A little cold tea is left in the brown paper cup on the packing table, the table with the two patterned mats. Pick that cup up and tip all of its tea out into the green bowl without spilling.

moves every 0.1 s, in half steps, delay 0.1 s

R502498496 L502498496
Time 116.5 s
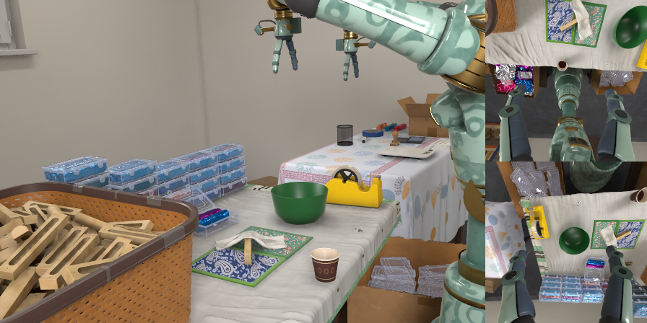C513 R574522575500600500450500413083t500451596i500549597e636489568 L524511504500600500550500587083t500550596i500451597e530479442

R500502491497504501500
R496510485492512503500
R490524472487520505500
R486540457481526505500
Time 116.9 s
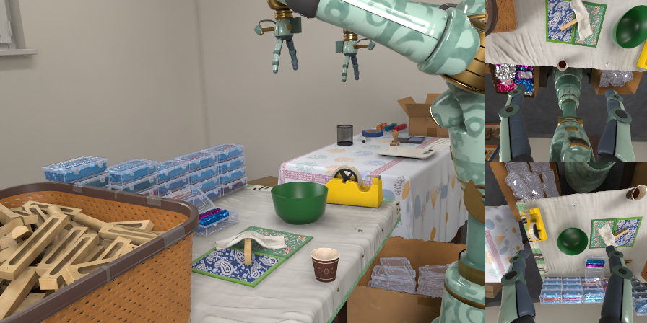C513 R573524573498600496445496417083t500450596i500549597e636490568 L524511504500600500550500587083t500550596i500451597e530479442

R481552444476530505500
R476560435476532505500
R474566430474532504500
R473568427473530501500e479514504
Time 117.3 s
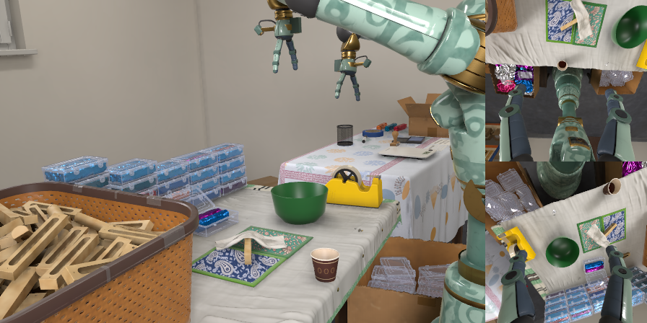C513 R567538558491597477426478437083t500450596i500549597e634495569 L524511504500600500550500587083t500550596i500451597e530479442

R475568428474530500500
R474570430474530500500
R474570430472528499500
R475570432473528497500
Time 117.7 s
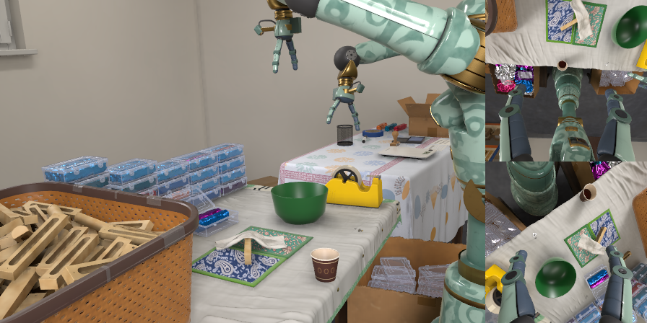C513 R561554543485590460414468460083t500450596i500549597e628500570 L524511504500600500550500587083t500550596i500451597e530479442

R475570432472528494500
R475572432472528494500e450534496
R475574432472526494500
R476574435471526492500
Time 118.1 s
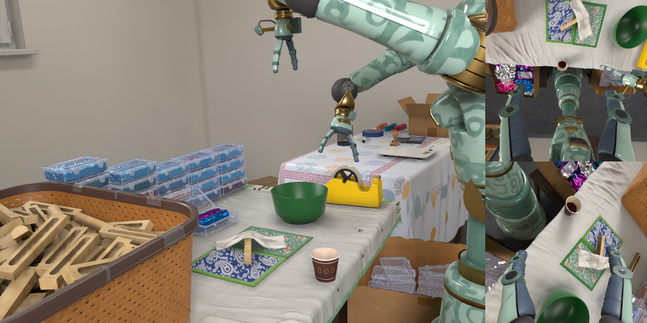C513 R555570528479581445407467487083t500450596i500549597e618508569 L524511504500600500550500587083t500550596i500451597e530479442

R477574438469524491500
R478574440471522492500
R481572444472522490500
R482570446472520488500
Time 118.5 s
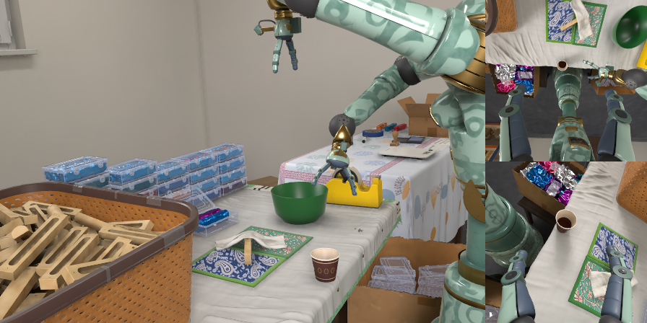C513 R550587515474569432404474511083t500450596i500549597e610523565 L523511504500600500550500587083t500550596i500451597e530479442

R484568452472518488500e478578466
R485566459471518487500
R488558467471518487500
R492548473469518486500e508580456
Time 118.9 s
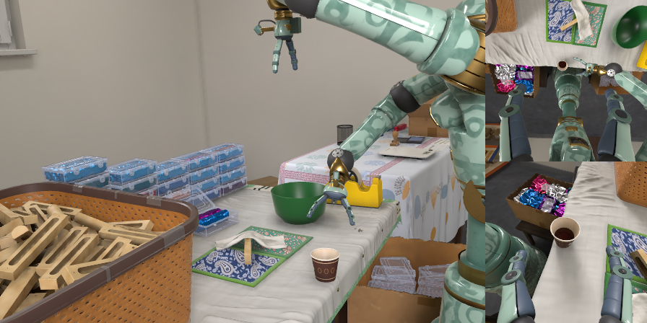C513 R546601506470555422405489528083t500450596i500549597e607540557 L523511504500600500550500587083t500550596i500451597e530479442

R495536481474514489500e511566459
R498524488484508491500e505542469
R501512494491504496500
R501504498496502498500
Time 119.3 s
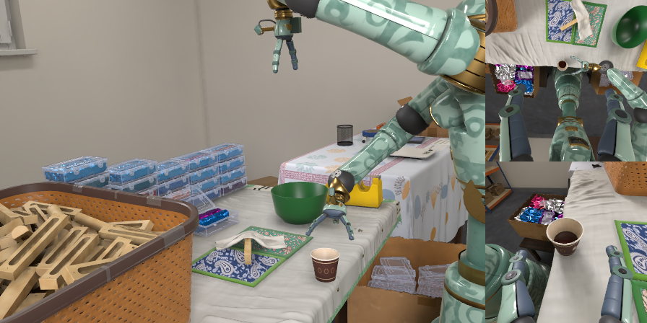C513 R545607503468546417407500536083t500450596i500549597e609551551 L523511504500600500550500587083t500550596i500451597e530479442

hold
hold
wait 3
R503496497
hold
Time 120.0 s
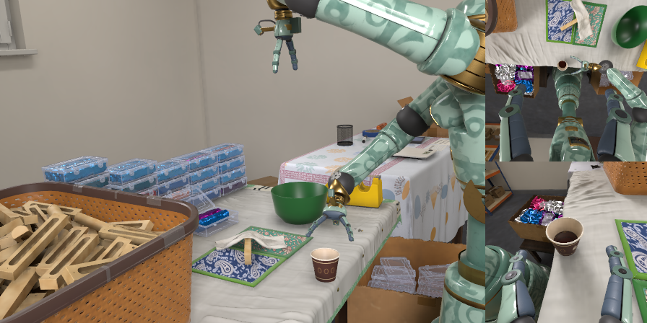C513 R545607503468546417407500536083t500450596i500549597e609551551 L523511504500600500550500587083t500550596i500451597e530479442

hold
R502498496t500501500i500499500
R498504490t500504501i500497501
R495512482t500511503i500483504
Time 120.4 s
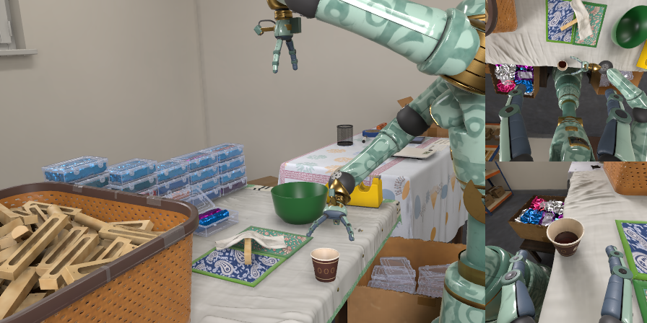C513 R545608502468546417407500536083t500452597i500548597e609551550 L523511504500600500550500587083t500550596i500451597e530479442

R491520474t500502500i500496500e489524471
R488524467t500507501i500487502
R487526464t500522500i500468497
R487524464t500503500i500496500
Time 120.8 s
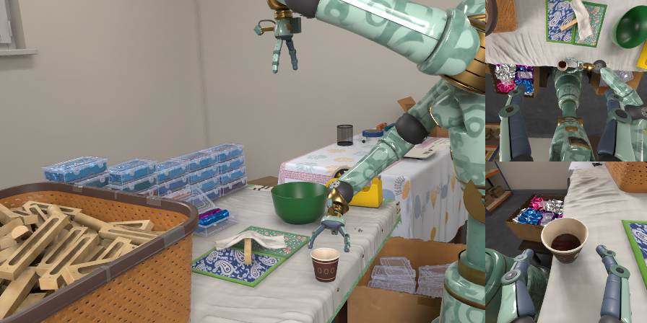C513 R543612497468546417407500536066t500460598i500536599e607555546 L523511504500600500550500587083t500550596i500451597e530479442

R488520467t500491498i500514497
R491514474t500484497i500524497
R496508483t500492498i500514497
R498504488
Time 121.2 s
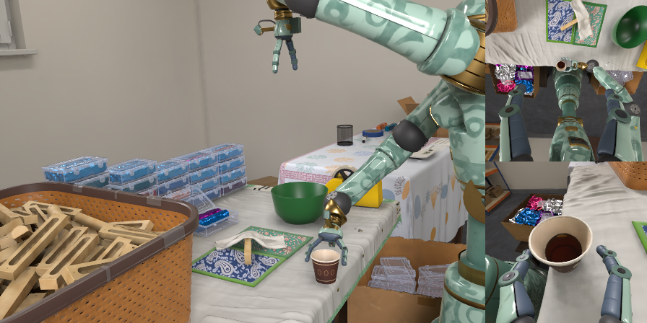C513 R540617490468546417407500536077t500455597i500543597e603559538 L523511504500600500550500587083t500550596i500451597e530479442

hold
hold
hold
hold
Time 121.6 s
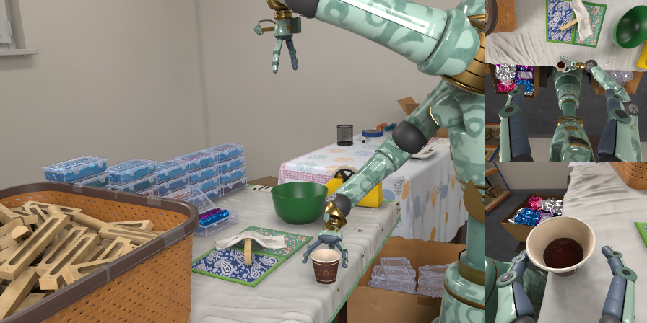C513 R540617489468546417407500536079t500455597i500544597e603559538 L523511504500600500550500587083t500550596i500451597e530479442

hold
hold
hold
R502498496t500511500i500489500
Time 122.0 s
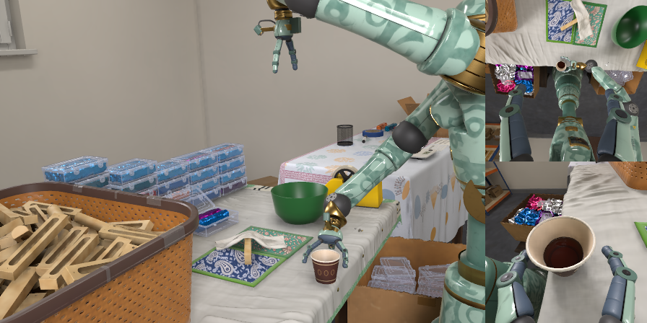C513 R540617490468546417407500536079t500455597i500544597e603559538 L523511504500600500550500587083t500550596i500451597e530479442

R501500494t500513500i500488500
R500500491i500488500
R500498491t500506500i500488500
Rt500504500i500488500
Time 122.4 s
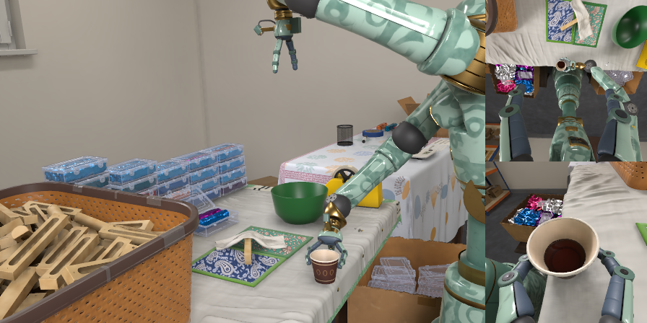C513 R539617488468546417407500536052t500468597i500530597e602559537 L523511504500600500550500587083t500550596i500451597e530479442

Rt500504500i500488500
Rt500497500i500496499
Rt500502501i500492499
Ri500494499
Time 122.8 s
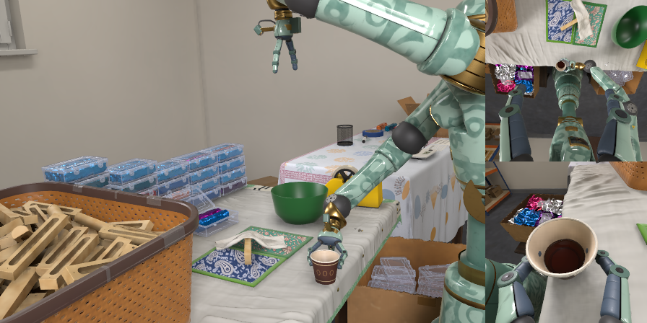C513 R539617488468546417407500536050t500466597i500527597e602559537 L523511504500600500550500587083t500550596i500451597e530479442

Rt500510500i500490499
Rt500510499
Ri500490499
Rt500507499i500489498
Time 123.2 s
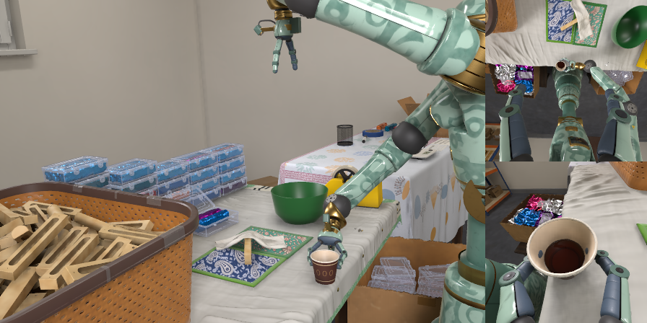C513 R539617488468546417407500536047t500469597i500526597e602559537 L523511504500600500550500587083t500550596i500451597e530479442

Ri500488498
hold
hold
hold
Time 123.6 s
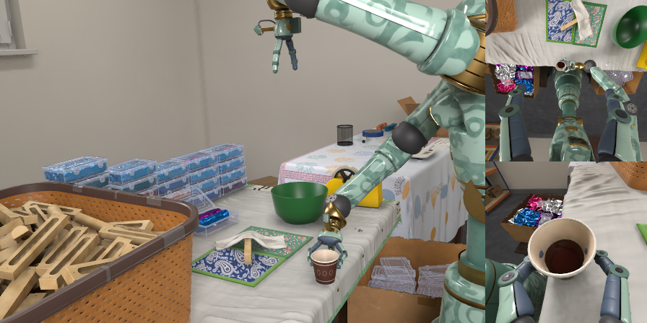C513 R539617488468546417407500536046t500469596i500525597e602559537 L523511504500600500550500587083t500550596i500451597e530479442

R503490499
R503482499
R501468503500506500500
R502456512500512500500
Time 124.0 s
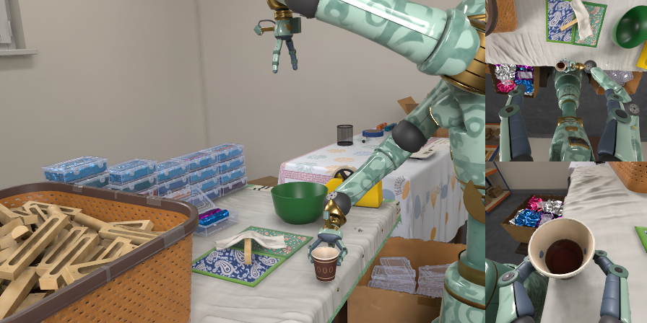C513 R539613488466546418407500538044t500469596i500524597e603558540 L523511504500600500550500587083t500550596i500451597e530479442

R502444525500518500500
R502436540500522500500e524458556
R500436559500526500500e528454556
R499444574500526500500e533460549
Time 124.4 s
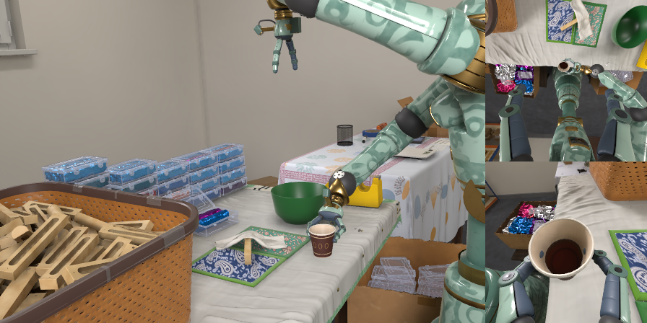C513 R539601497453546424415500553044t500469596i500524597e609549552 L523511504500600500550500587083t500550596i500451597e530479442

R496454583499526502500e535468539
R497462588499526502500i500492499
R496470590500526500500
R496478590500526500500
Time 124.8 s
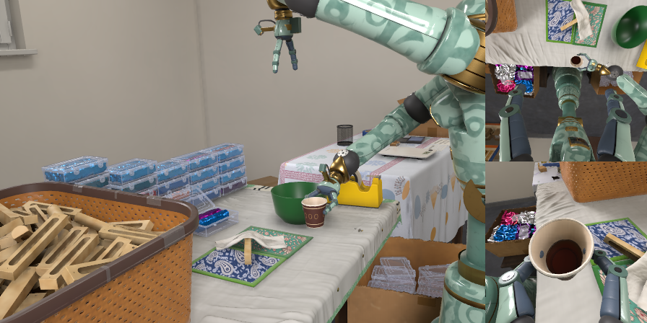C513 R538592517439545435427500568043t500470596i500524597e618543560 L524511504500600500550500587083t500550596i500451597e530479442

R497482592500526500500t500508499i500489498
R497486592500526500500
R497488592500524500500e521502502
R497492592500526500500e516508498
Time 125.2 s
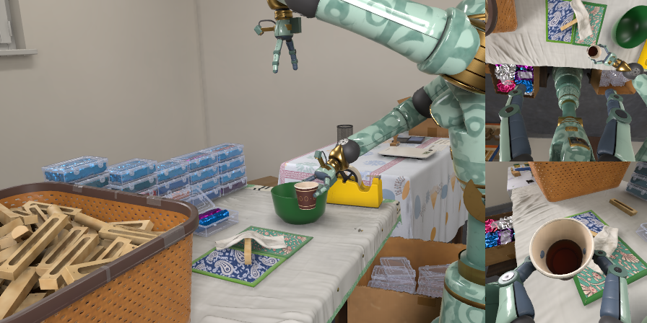C513 R536589538428545448442500581042t500471596i500524597e624541562 L524511504500600500550500587083t500550596i500451597e530479442

R496494594500526500500
R494494593502526501500
R495498592502526501500
R496500590500526500500
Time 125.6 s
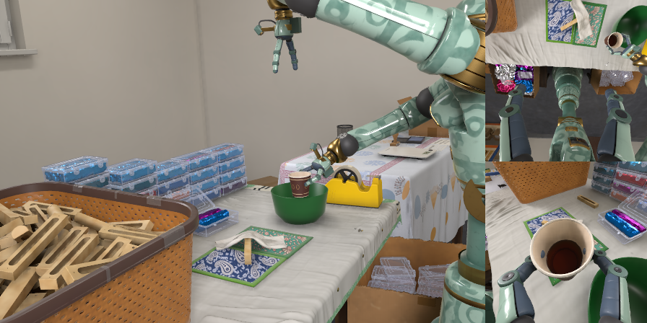C513 R535589560419545464459500591042t500471596i500524597e625542562 L524511504500600500550500587083t500550596i500451597e530479442

R495500581500526500500
R497498568500526500500e486512492
R499498552500526500500e492514492
R500500539500524500500
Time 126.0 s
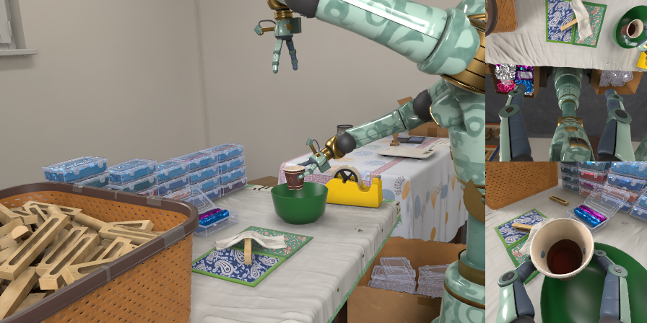C513 R534589576413545480478501598042t500471596i500523597e624544560 L524511504500600500550500587083t500550596i500451597e530479442

R500498526502518501500
R501498513502512501500
R500498504500506500500
hold
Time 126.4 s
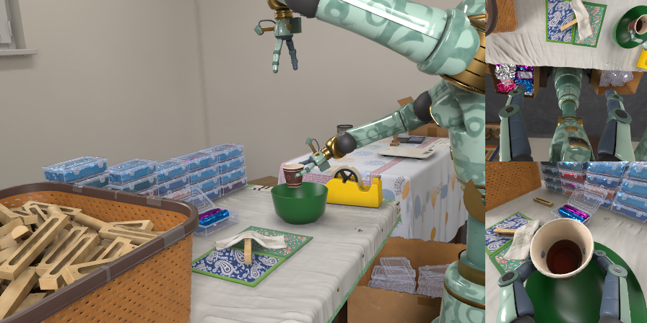C513 R533589581411545489488500599042t500471596i500523597e624544560 L524511504500600500550500587083t500550596i500451597e530479442

hold
hold
hold
hold
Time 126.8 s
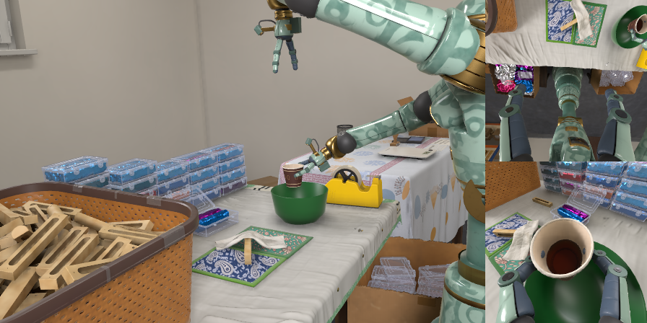C513 R533589581411545489488500599042t500471596i500523597e624544560 L524511504500600500550500587083t500550596i500451597e530479442

R501496494
hold
hold
hold
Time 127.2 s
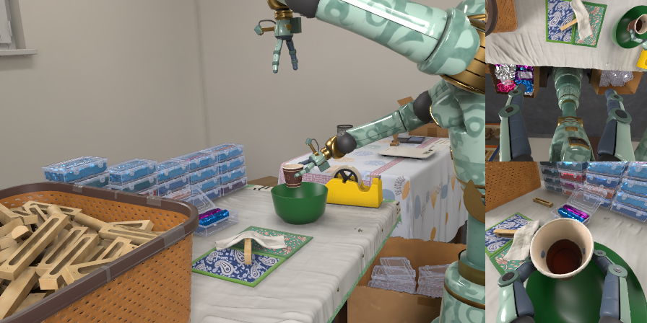C513 R533589581411545489488500599042t500471596i500523597e624544560 L524511504500600500550500587083t500550596i500451597e530479442

R501500498496502498500
R502504496492504499500
R502506496486508498500
R502510496479512498500
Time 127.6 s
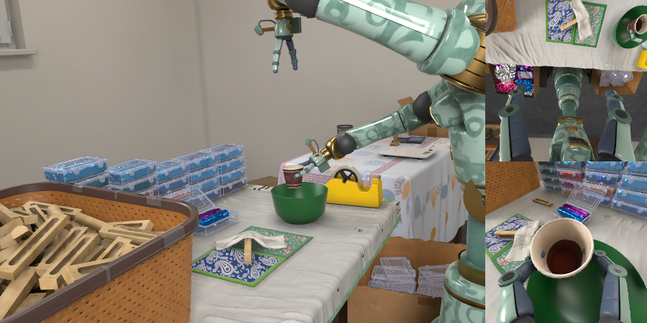C513 R533590581412545489490505599042t500471596i500523597e624544560 L524511504500600500550500587083t500550596i500451597e530479442

R501516498475514498500
R501522498471516496500
R502524496467516496500e482520481
R502522496467516496500e481524479
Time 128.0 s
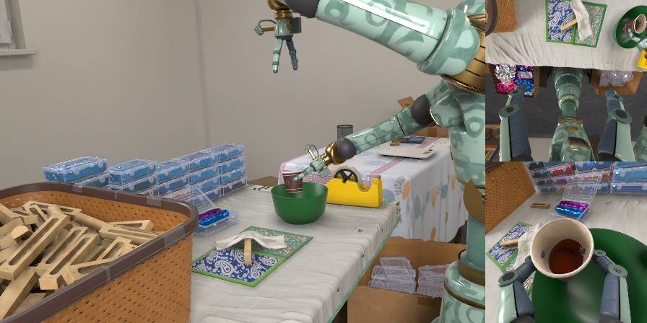C513 R533595581412546489501525597042t500471596i500523597e622546559 L524511504500600500550500587083t500550596i500451597e530479442

R502520496467516496500
R502518496467518496500t500506500i500487498
R503512499469518495500
R503508497469516495500
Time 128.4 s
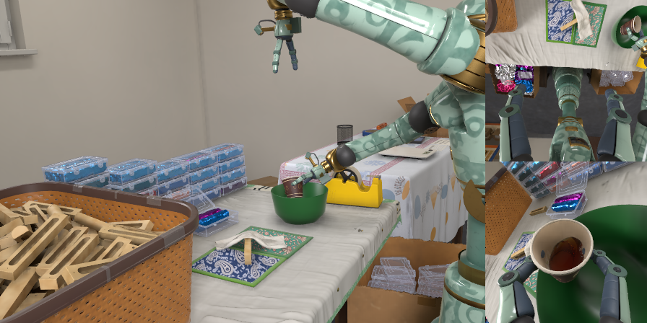C513 R533600581412546489516551584041t500470596i500522597e618550555 L524511504500600500550500587083t500550596i500451597e530479442

R502504496471514496500
R502502496471514496500
R501498498471516496500e492508492
R501498498473516497500
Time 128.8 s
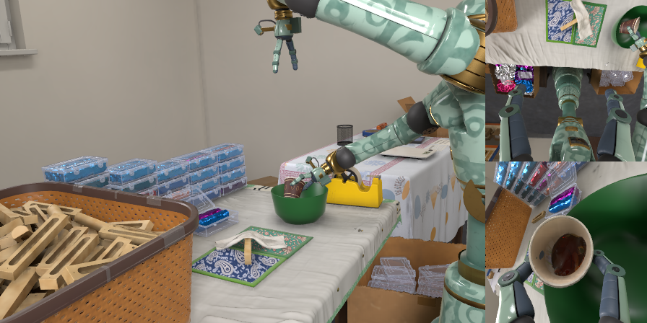C513 R533601581412546489527568568041t500470596i500522597e617551554 L524511504500600500550500587083t500550596i500451597e530479442

R502498496473514497500
R502496496471514496500
R502496496471514496500
R502496496472516499500
